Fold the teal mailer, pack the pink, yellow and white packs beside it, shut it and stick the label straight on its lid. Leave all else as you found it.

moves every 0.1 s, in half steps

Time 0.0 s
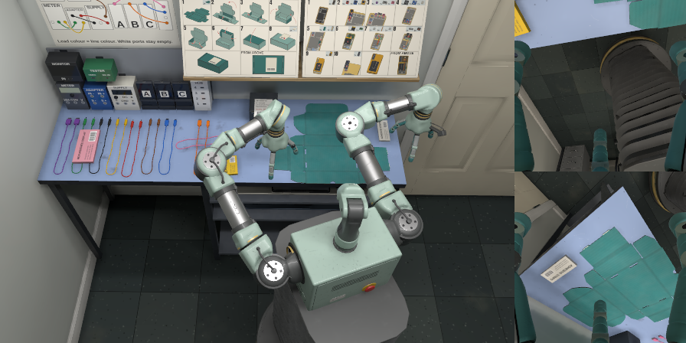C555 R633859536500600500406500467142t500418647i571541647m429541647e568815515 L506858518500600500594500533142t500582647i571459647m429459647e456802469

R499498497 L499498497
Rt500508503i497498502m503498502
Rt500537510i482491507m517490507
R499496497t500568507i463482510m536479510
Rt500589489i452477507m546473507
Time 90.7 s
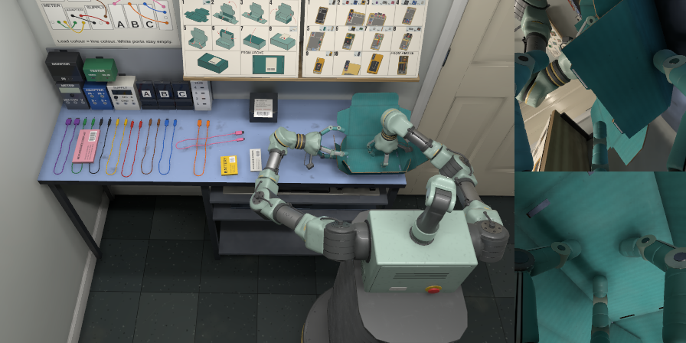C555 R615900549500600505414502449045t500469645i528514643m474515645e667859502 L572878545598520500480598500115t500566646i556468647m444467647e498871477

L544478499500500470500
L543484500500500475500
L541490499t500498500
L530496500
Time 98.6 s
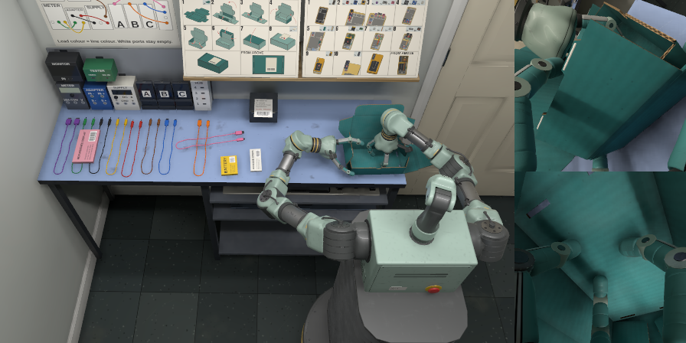C555 R615900549500600505414502449046t500469645i528514643m474516645e667859502 L586886546597524500488549413135t500590641i541476649m424456642e505875480

Lt501487505i495502499m517511507
Li495502500m518512508
hold
Lt501493503i505497501m511509506
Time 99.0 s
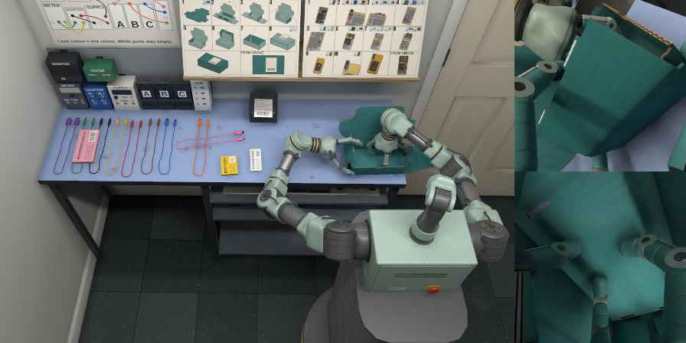C555 R615900549500600505414502449046t500469645i528514643m474516645e667859502 L586885546597524500488549413129t500589642i536479649m425456643e504875480

Lt501497502i511494500m506506504
Lt501499501i514492500m503505503
Lt501499501i512493499m502503502
Lt501494502i502499499m508506504
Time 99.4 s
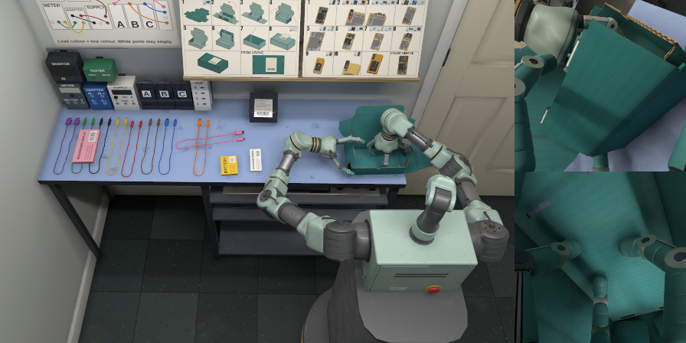C555 R615900549500600505414502449046t500469645i528514643m474516645e667859502 L586885546597524500488549414142t500592640i551470649m421456642e504874480

Lt501486505i486508499m520512507
Lt501478507i474515497m531519509
Lt501478507i477513497m531519509
Lt501462508i472516488m545529504
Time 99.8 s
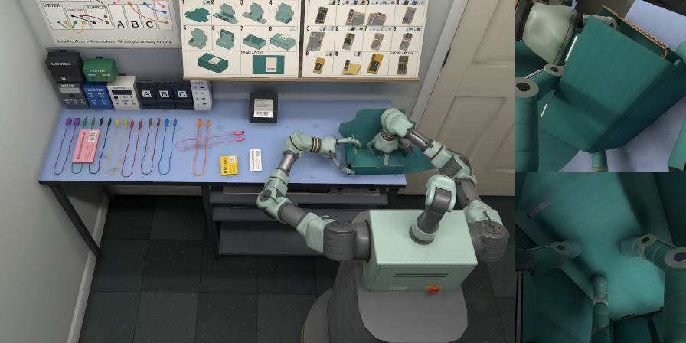C555 R615900549500600505414502449046t500469645i528514643m474516645e667859502 L586885546597524500488549413119t500586643i529483647m429458644e504874480

Lt501468506i488507494m535525505
Lt501476505i504498500m523521505
Lt501481505i513494504m515519505
Lt500484505i513494503m511518505
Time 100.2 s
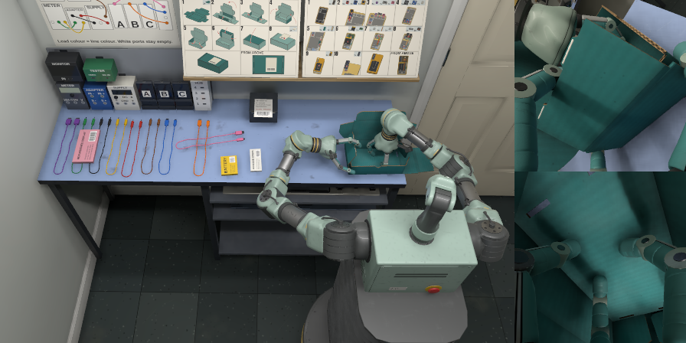C555 R615900549500600505414502449046t500469645i527514643m473515645e667859502 L586885546597524500488549413119t500584643i531482646m431455642e504874480

Lt501485505i508496501m512517506
Lt501485505i504498500m512516506
Li503498500m512515506
Lt500486505i504498500m512513506
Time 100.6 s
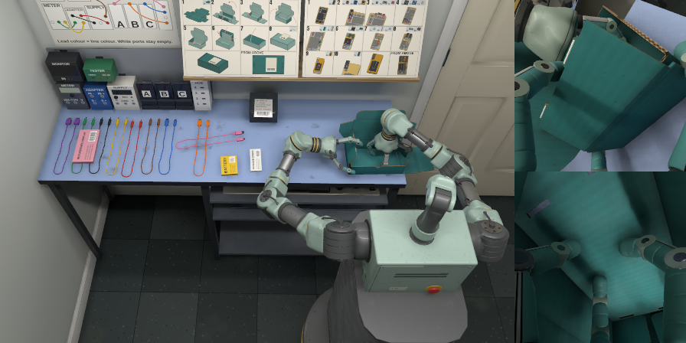C555 R615900549500600505414502449046t500469645i527514643m473515645e667859502 L586885546597524500488549414125t500584643i537478646m429456642e504875480

Lt500487504i504498500m511512505
Lt500488504i504498500m511511505
Rt500498502i502503504m499501502
R506520497t500508499i492497500m510495498 Lt500489504
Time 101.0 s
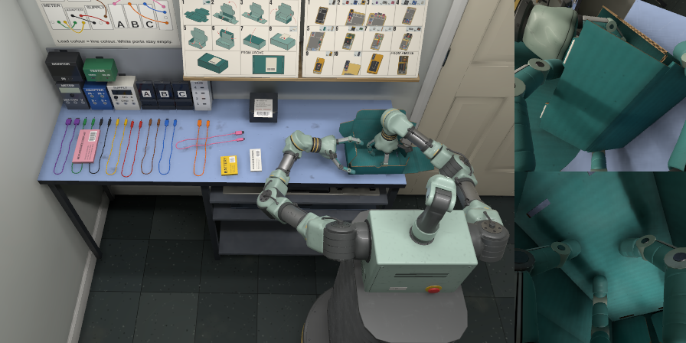C555 R615900549500600505414502449046t500469645i527514643m473515645e667859502 L586885546597524500488549414128t500584643i541476646m428455642e504874480

R505510496t500519494i479489493m523487490 Li502499500m510510505
R505500496t500529486i466482482m535480478
R502486496t500527487i468482481m529483480
R501460494t500515493i482490490m516491491
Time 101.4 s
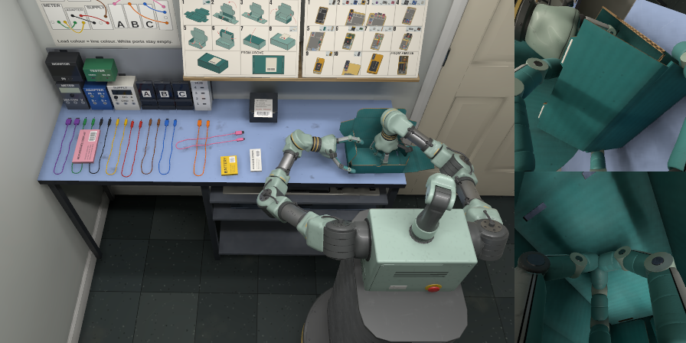C555 R615900549500600505414503450000t500491637i506502635m496501635e668858502 L586885546597524500488549413128t500583644i543475646m429454642e504874480

R502436492t500484509i516511511m482511512 Lt500490503
R502424492i516511510
R502420492t500486506
R506440494500504500500 Lt500491503m509511505
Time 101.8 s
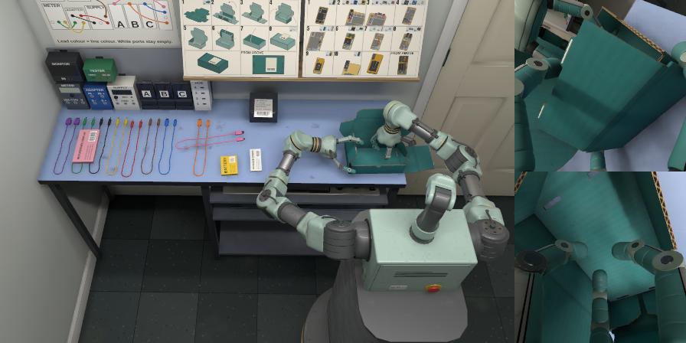C555 R615887548500600505414503450032t500476646i521512646m479511646e670849505 L586885546597524501488549413128t500582644i543475646m429454642e504874479

R507466495
hold
Rt500499500
hold
R501496498t500497500i502502501m498502501
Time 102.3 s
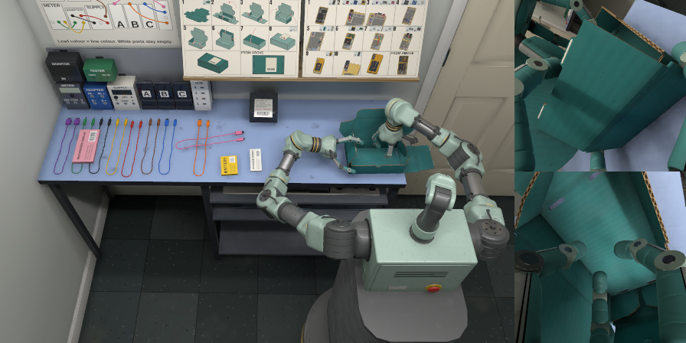C555 R616885547500600505413503451035t500474647i522512646m478512646e672845506 L586885546597524501488549413128t500582644i543475646m429454642e504874479

R496494498500498500500 L502496496
R516488495499510502500i502501500 L503496495
R559476491495538504500m499501500
R605466491494566508500
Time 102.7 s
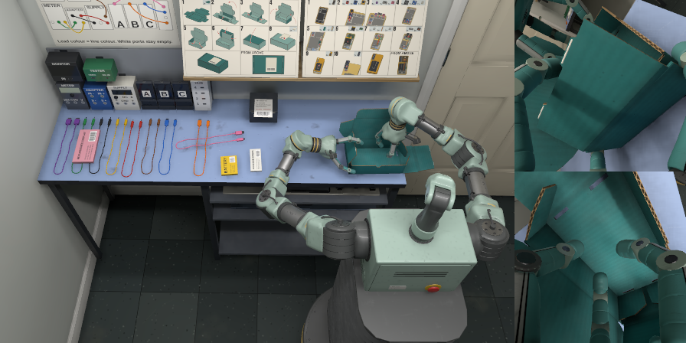C555 R621882547500600504407501463039t500472647i524514646m476514647e675844506 L586885546597524501489549413128t500582644i543475646m429453642e504874479

R627462487491580509500
R627476487492570507500e606476471
R621504490494542503500e589510466
R598536496e566538465
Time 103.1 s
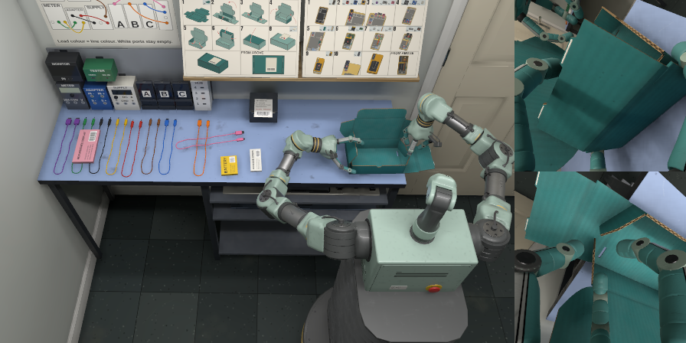C555 R644880545497600500400497500040t500472647i524514646m476514647e695838501 L587885545597524501488549413128t500582644i543475646m429453642e504874479

R560562498e535556473
R517566498
R483554498
R462532498
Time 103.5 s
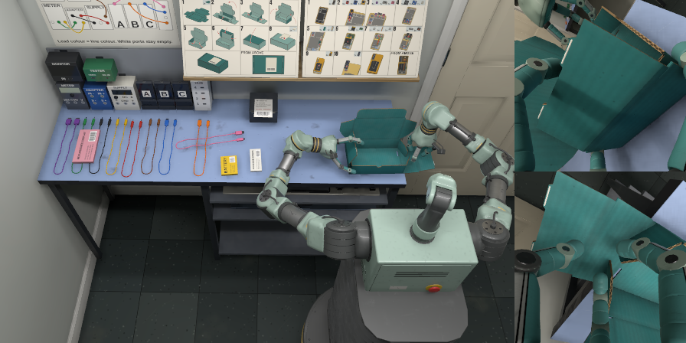C555 R647891545497600500400497500040t500472647i524514646m476514647e699847497 L587885546597524501488549413128t500582644i543475646m429453642e504874479

R454514498
R452502497
R452498497
R461496497
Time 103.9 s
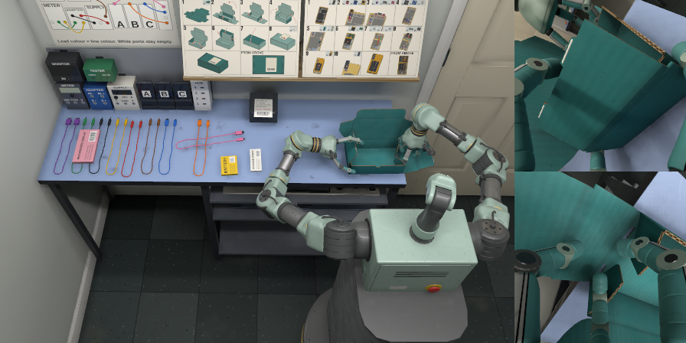C555 R638892545497600500400497499039t500472647i524512646m476514647e693848500 L586885546597524501488549413128t500582644i543475646m429454642e504874479

R476498498i500502501
Ri500503501
hold
R500498496
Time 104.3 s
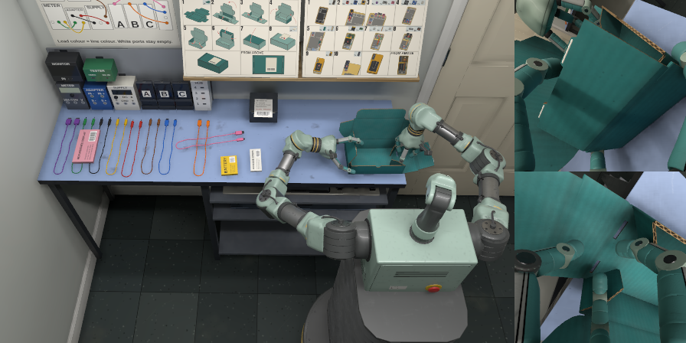C555 R636892545497600500400497500039t500472647i523513647m476513647e691848501 L586885545597524500488549413128t500582644i543475646m429454642e504874479

Ri501502500
Ri501502500
Rm500501499
hold
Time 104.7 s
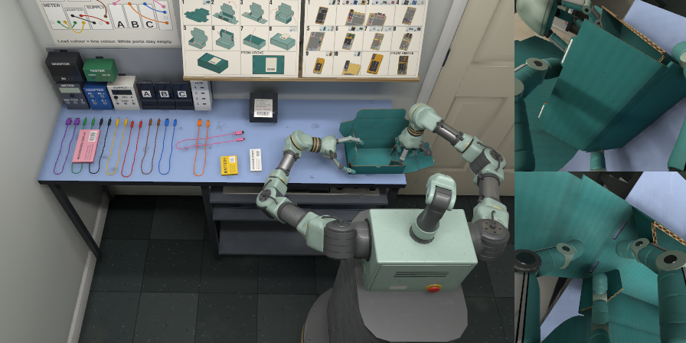C555 R636892545497600500400497500039t500472647i523514647m476513646e691848501 L586885545597524500488549413128t500582644i543475646m429454642e504874479

hold
Ri502502500
R501496498m499502501
R513486500
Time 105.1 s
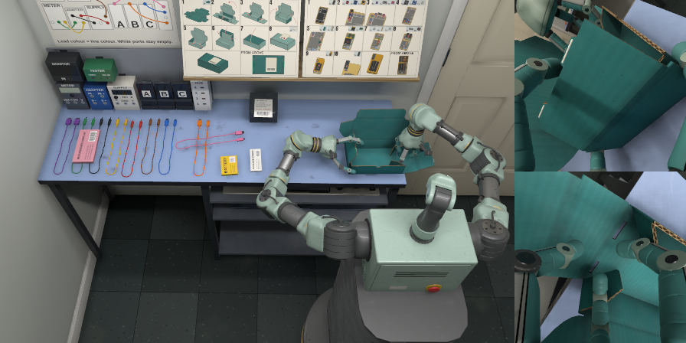C555 R636892545497600500400497500039t500472647i524514646m476514646e691848501 L586885545597524500488549413128t500582644i543475646m429454642e504874479

R528470504i502502501m499502501
R532440504502502501500
R531418501501502503500e520452501
R555424495500500525500i500499500m500499500
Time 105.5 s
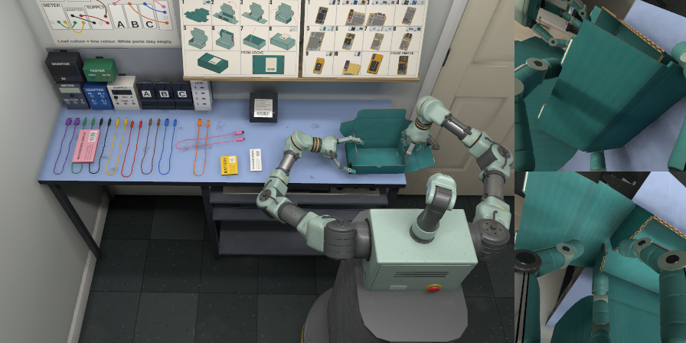C555 R641882546495600500400495500042t500472647i525516647m476515647e695842500 L587885545597524500488549413128t500582644i543475646m429453642e504874479

R592450490499500552500i499499500m500499500
R621480490498500576500 L501498498
R628500494499500586500
R622522502501500591500
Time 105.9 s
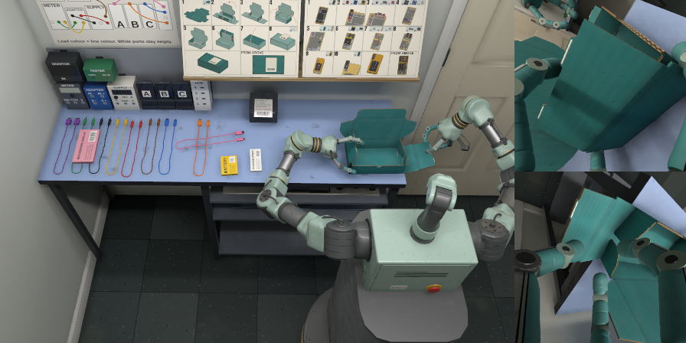C555 R661878545452588499412452500040t500472647i525515647m476514647e714850487 L587885545597524501488549413128t500582644i543475646m429453642e504874479

R610544507502500594500e537594427
R583562506502502581500
R553576503502502560500
R520582501501500537500
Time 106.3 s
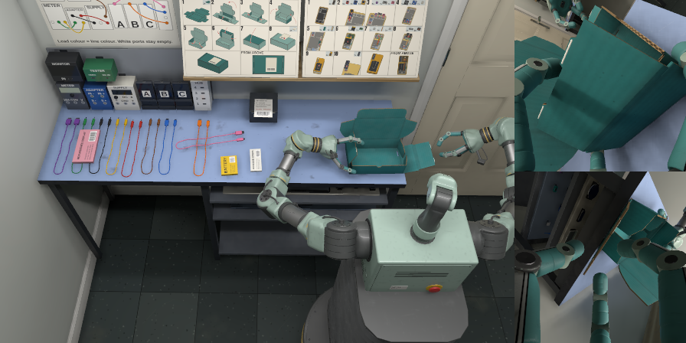C555 R674889546417556500444417500040t500472647i525515647m476514647e719865476 L587885546597524501488549413128t500582644i543475646m429453642e504874479

R501584498500498521500
R492558498501500510500
R493528496
hold
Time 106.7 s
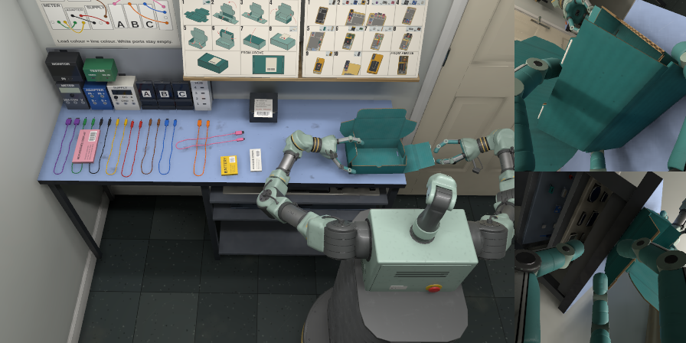C555 R673899546413550500450413500040t500472647i525515647m476514647e715871476 L587885546597524500488549413128t500582644i543475646m429453642e504874479

hold
hold
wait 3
R496496498
hold
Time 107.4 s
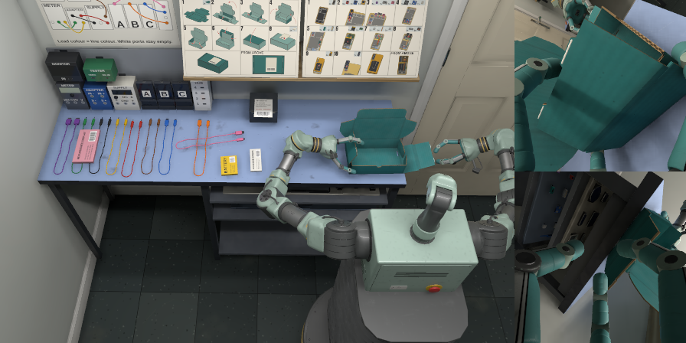C555 R673899546414550501450414500040t500472647i525515647m476514647e715871476 L587885546597524501488549413128t500582644i543475646m429453642e504874479

hold
hold
R475498500500498500500
R449498502
R429490501
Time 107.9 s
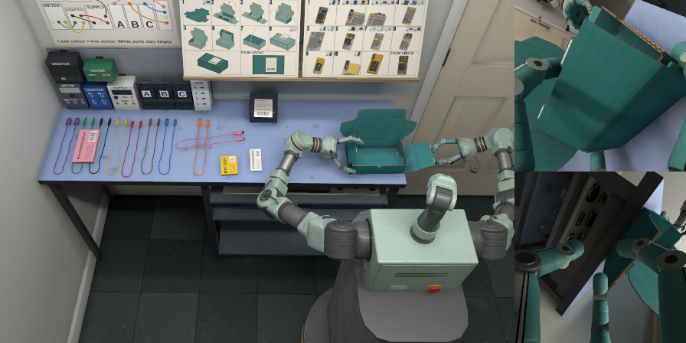C555 R669899547414550500450414499040t500472647i525515647m476514647e713872476 L587885546597524501488549413128t500582644i543475646m429453642e504874479

R428480500
R431474497501500503500i500499499
R431474497499500506500
R434474496500500513500
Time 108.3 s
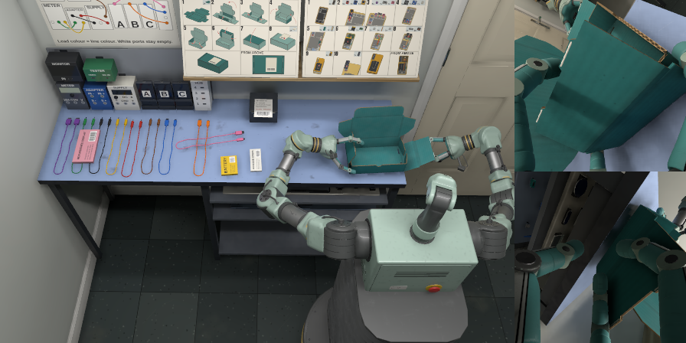C555 R657896547413549499451413500040t500472647i524514646m476514647e710875477 L587885546597524501488549413129t500583644i543475646m429453642e504874479

R436474497499500518500
R437476498499500527500
R442476498500500534500i500501501
R449476498502500539500
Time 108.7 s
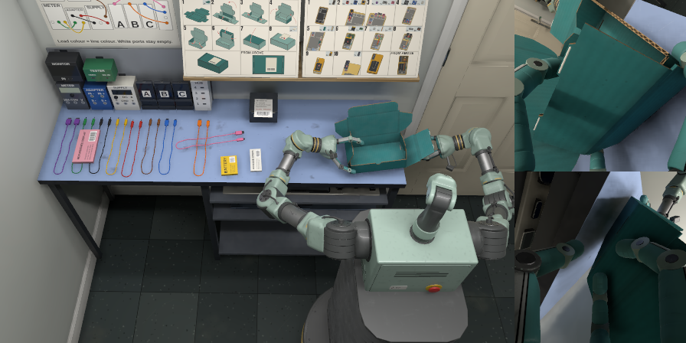C555 R645891547407536499464407500040t500472647i524513646m476514647e705879477 L587885546597524501488549413129t500583644i543475646m429453642e504874479

R461474497502500539500
R476480498500500530500
hold
Ri500501500
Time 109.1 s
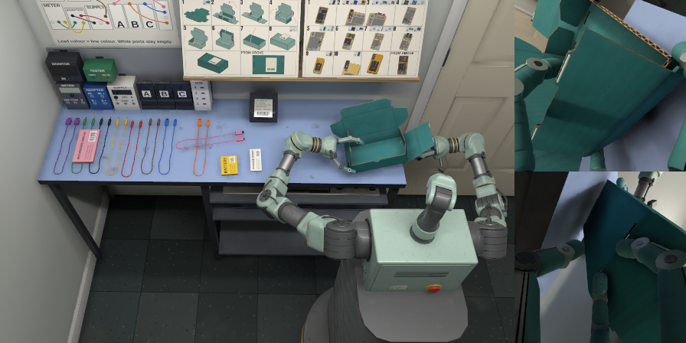C555 R640887547402517499483402500040t500472647i524514647m476514647e700883477 L587885546597524501488549413129t500582644i543475646m429453642e504874479

R499498497
hold
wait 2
R508508498
R518520496501500503500
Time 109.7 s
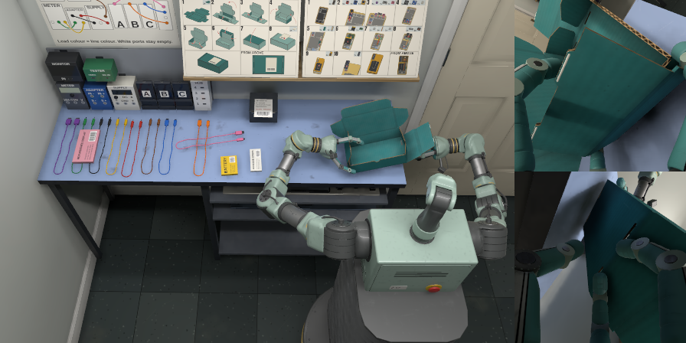C555 R640889547401517499483401500040t500472647i524514647m476514647e700883477 L587885546597524501488549413128t500582644i543475646m429453642e504874479

R527530496500500504500
R529532497499500506500
R526532498500500504500
R523530499502500505500
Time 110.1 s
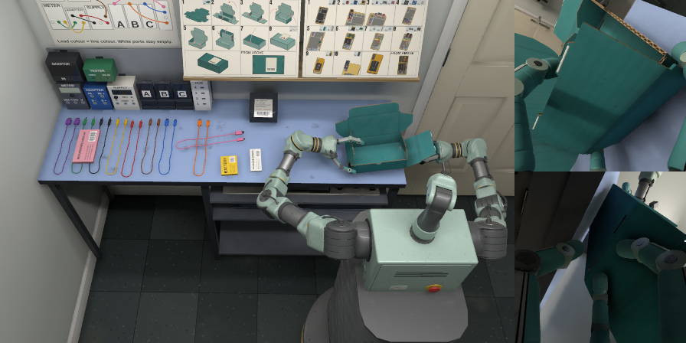C555 R645895547401514499486401500040t500472647i524514647m476514647e700884477 L587885546597524501488549413128t500582644i543475646m429453642e504874479

R522530498502500505500
R520530497499500506500
R520530497499500506500e480496516
R520530497e473496520
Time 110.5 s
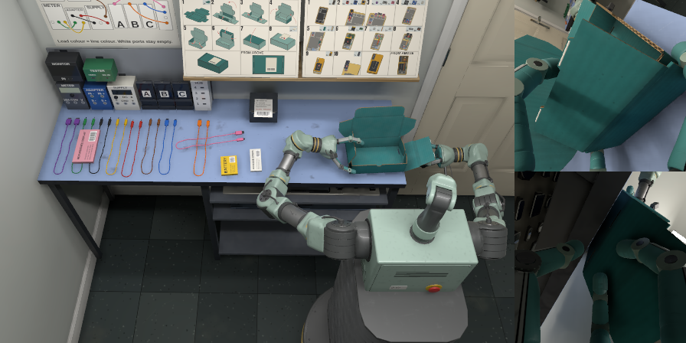C555 R649901547400510499490400500040t500472647i524514647m476514647e698884478 L587885546597524501488549413129t500582644i543475646m429453642e504874479

R522530498502500505500e469490524
R519528499500500504500e470482527
R513518498
hold
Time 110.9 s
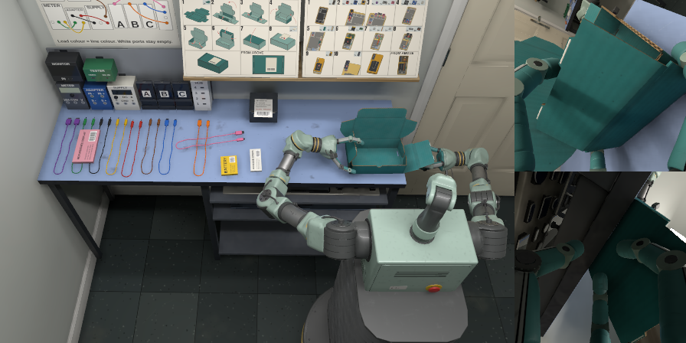C555 R652906547400507499493400500040t500472647i524514647m476514647e694882482 L587885546597524501488549413129t500582644i543475646m429453642e504874479

R500498496
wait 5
R500496496
hold
hold
L499500497
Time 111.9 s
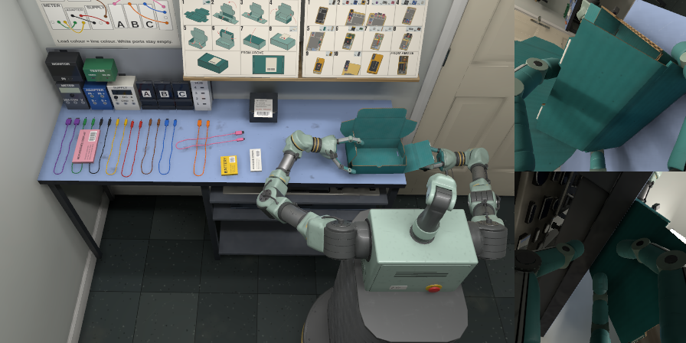C555 R653906547400507499493400500040t500472647i524514647m476514647e694882482 L587885546597524501488549413129t500582644i543475646m429453642e504874479

R498494495 L499504497
R494488494 L499506497
R491482495 L501506498
R488476498
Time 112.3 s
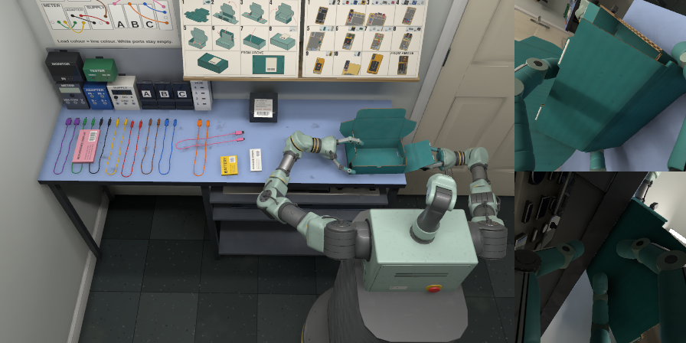C555 R652904547400507499493400500040t500472647i524514647m476514647e694883480 L586886546597524501488549413128t500582644i543475646m429453642e504875479

R488476498
R488474498500500496500
R488474498501500494500
R486472497502500492500
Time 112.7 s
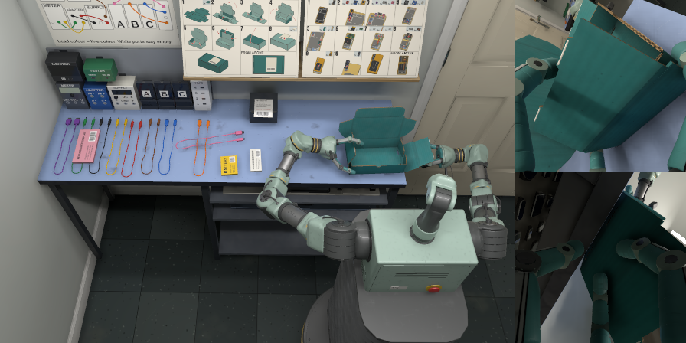C555 R650900547400510499490400500040t500472647i524514647m476514647e695885479 L586886546597524501488548413128t500582644i543475646m430453642e504875479

R481474497499500493500i500500499
R480472496500500491500
R477470497499500488500
R474468497500500487500i501500501
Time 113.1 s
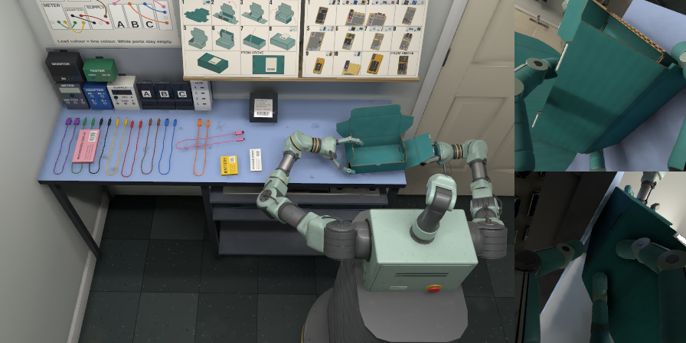C555 R646896547401517499483401500039t500472647i524514646m476513647e696886477 L586886546597525501488548413128t500582644i543475646m430452642e504875479

R472466496500500484500i500500501
R472464496500500484500
R474464497501500485500m500501500
R481474497501500489500
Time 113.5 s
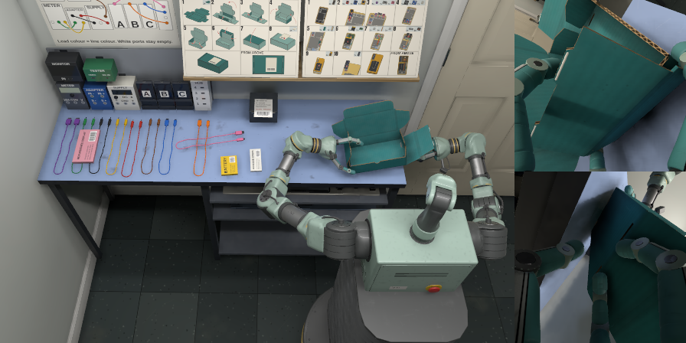C555 R641890547403526499474403500039t500472647i524514647m476514646e697885477 L586887546597524501488548413128t500582644i543475646m429453642e504875479

L502500496
hold
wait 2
L502498496
R500498500
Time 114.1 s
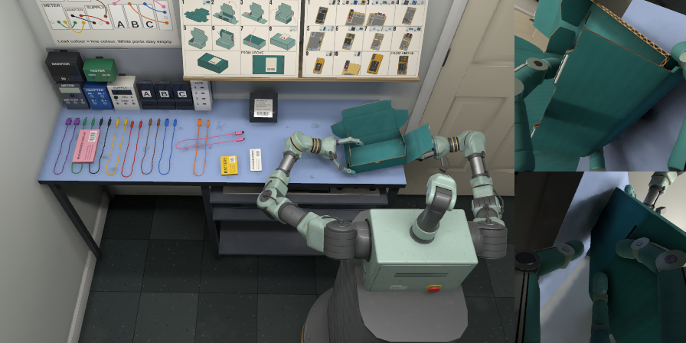C555 R640889546404527499473404500039t500472647i524514647m476514646e697885477 L586887546597524500488548413128t500582644i543475646m429453642e504875479

hold
R500498500
hold
Rm499501501
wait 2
R508512498501500507500 Lt500496502m504506503
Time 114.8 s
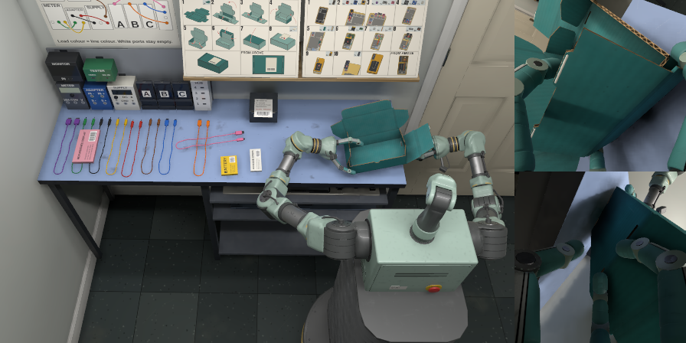C555 R641890547404527499473404500040t500472647i524514647m476514647e697885477 L586887546597524501488548413128t500582644i543475646m429453642e504875479

R520526497500500513500 Lt500501500m500500501
R526536498499500518500m500501500 Lt500501500i501499500m499499500
R530534500500500516500 Lt500502500i503498500m498499500
R528532499501500514500 L503494499t500503500i504498500m498500500
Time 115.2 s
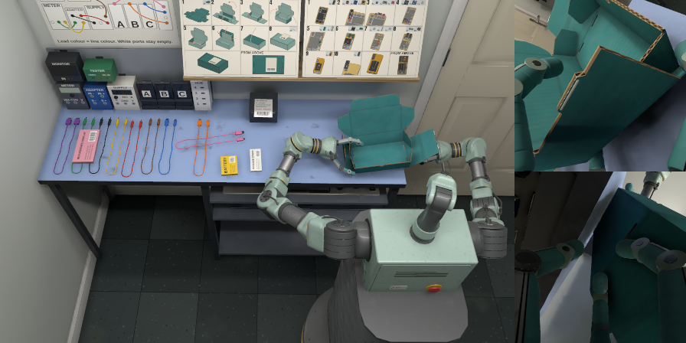C555 R645896547402517499483402500040t500472647i524514647m476514647e696886477 L587887546597524501488549413135t500585643i544474646m426450641e504875479

R529530497500500513500 L504494497t500504500i511494500m496501500
R527530496500500513500m500500499 L505494498t500509495i524486500m491499496
R527528496501500512500 L505494498t500514490i534480492m485497490
R517518498 L505494498t500512491i527484490
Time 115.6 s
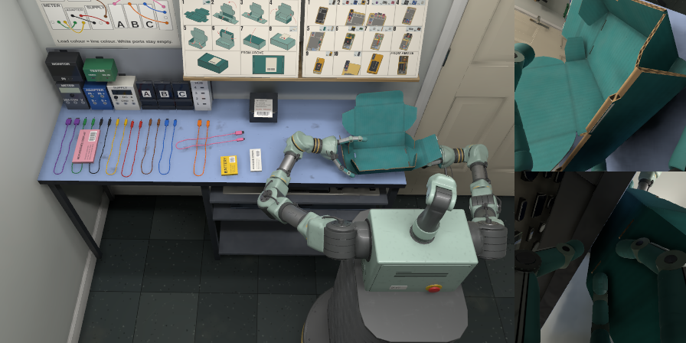C555 R650902547400509499491400500039t500472647i524514647m476514646e695885479 L588886546597524501488549413142t500598636i573458644m414449636e505875479

L504494500t500505496i515491492m494499495
L505494498t500498501m501502500
R500496496500500500500 Lt500495504m503503503
Rm500500501 L505494498m504503504
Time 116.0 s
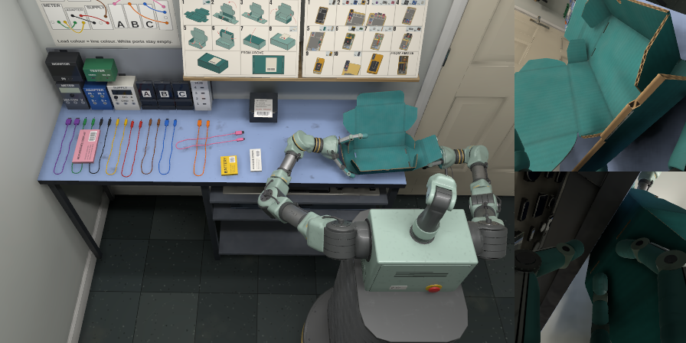C555 R651902547400509499491400500040t500472647i524514647m476514646e695884479 L588886546597524501488549413142t500598637i582452638m414451635e505875480

L505494498t500496503
R497494496 L505494498
R496494498 L505494498
R495492497 L505494498
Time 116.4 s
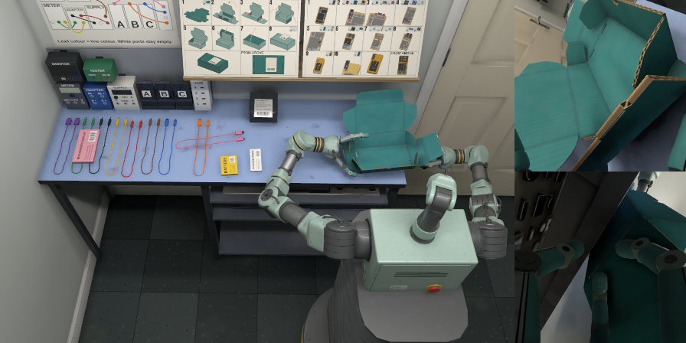C555 R651902547400509499491400500039t500472647i524514647m476513647e695884479 L589885546597524501488549413142t500595638i582452638m416452638e505875480

R495492497 L505494498
Rm500501500 L505496498
R497494496 L505494498m501500500
hold
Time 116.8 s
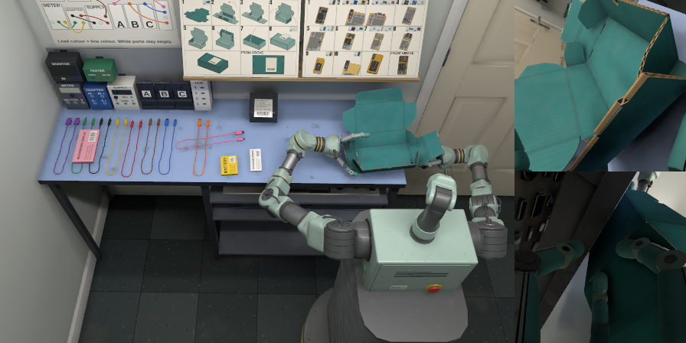C555 R650901547400509499491400500039t500472647i524514647m476514647e695885479 L590885546597524501488549413142t500595639i582452638m417452638e506875480

hold
Lt500501500
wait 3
Rm499501500 Lt500499499
hold
L500496496
Rm500501500 Lt500501500
hold
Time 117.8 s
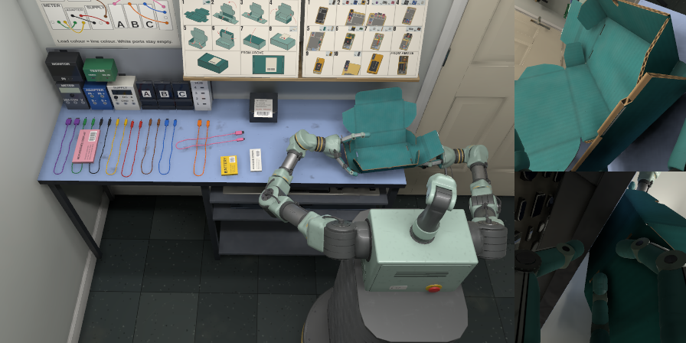C555 R650901547400509499491400500040t500472647i524514647m475514647e695885479 L590885546597524501488549413142t500595637i582452638m417452638e506875480

hold
hold
R512500502499498493500 L496502498t500504497i505498497m496498497
R527504505501498485500 L492508498t500513490i513493491m487493491
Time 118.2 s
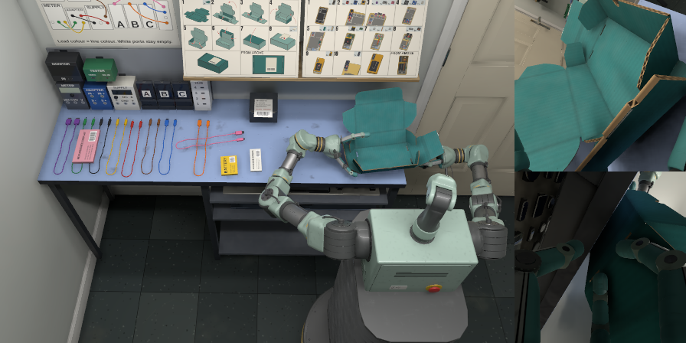C555 R651902547401511499489401500040t500472647i524514647m475514647e695884479 L590885546597524501488549413142t500599636i585451637m415451636e506875480

R536506508501496480500 L490512497t500512490i512493491
R537508506502496479500 L490512497
R537506506501496478500
R537506506501496478500m500499500 L496502498
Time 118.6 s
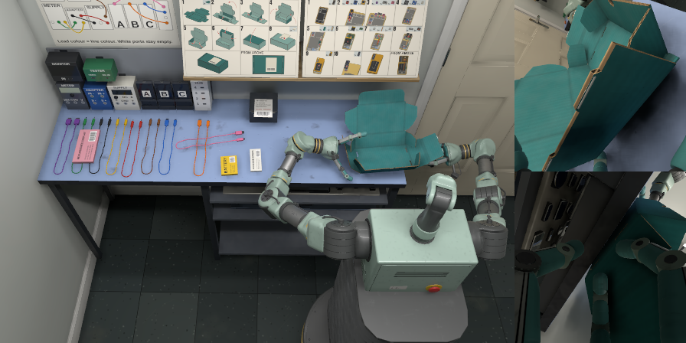C555 R658904549403524496476403499040t500472647i524514647m476514647e698878483 L588887546597524501488549413142t500609627i595445629m405445629e505875480

R536508508500496479500
R533508506501496480500
R523504503500498487500
hold
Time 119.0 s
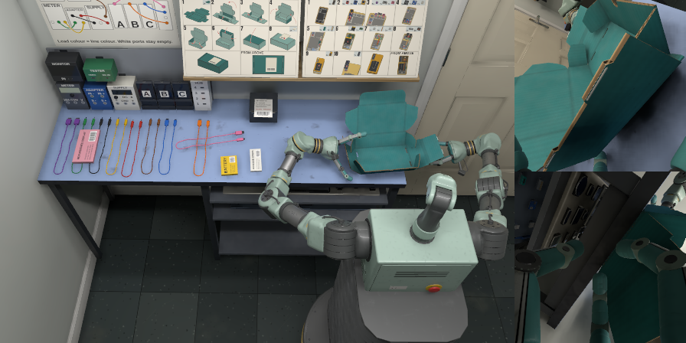C555 R664906551406533495467406498040t500472647i524514647m475514647e698870488 L588888546597524501488549413142t500609627i595445629m405445629e505875480

hold
R497496494501500498500
hold
hold
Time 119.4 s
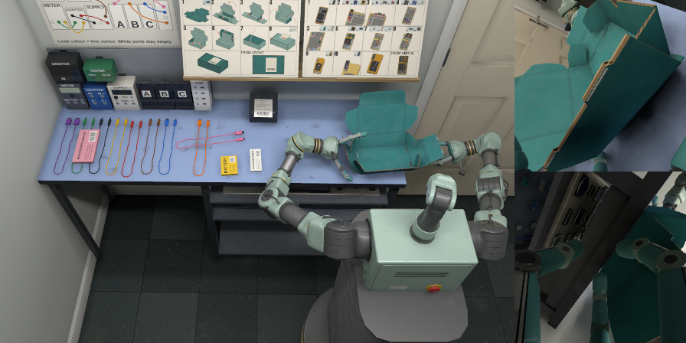C555 R664906551406534494466406498040t500472647i524514647m475514647e698870488 L588888546597524501488549413142t500609627i595445629m405445629e505875480

R499494497
hold
hold
hold
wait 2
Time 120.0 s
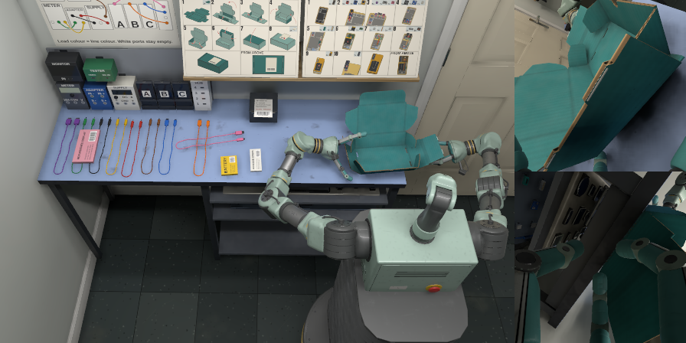C555 R664906551406534495466406498040t500472647i524514647m475514647e698870488 L588888546597524501488549413142t500609627i595445629m405445629e505875480

R498494492
R496494491
hold
hold
